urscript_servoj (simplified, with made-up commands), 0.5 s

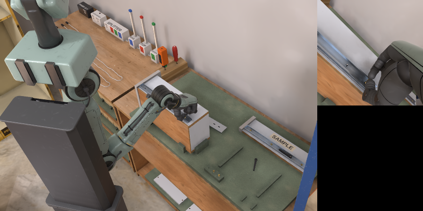R joints 41 -9 130 6 -85 -15, 406 -237 1013, -3 -6 -100, 90 -44 -1, 0, tips 22 44 128, 25 66 131, 8 54 76, -14 51 68. Torso joints 794. Base. Camera -665 -580 2252, 64 28 -71, 27 -95 -13
servoj([0.7157, -0.1581, 2.2725, 0.1025, -1.4780, -0.2594])
rq_move(255)
set_thumb([0.022, 0.044, 0.128])
set_index([0.025, 0.066, 0.131])
set_middle([0.008, 0.054, 0.076])
set_ring([-0.014, 0.051, 0.068])
set_torso([0.794])
set_base([0.000, 0.000, 0.0000])

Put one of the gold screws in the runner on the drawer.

servoj([0.6848, -0.1689, 2.2722, 0.0407, -1.4610, -0.1701])
set_thumb([0.023, 0.050, 0.126])
set_index([0.026, 0.061, 0.128])
set_middle([0.008, 0.054, 0.077])
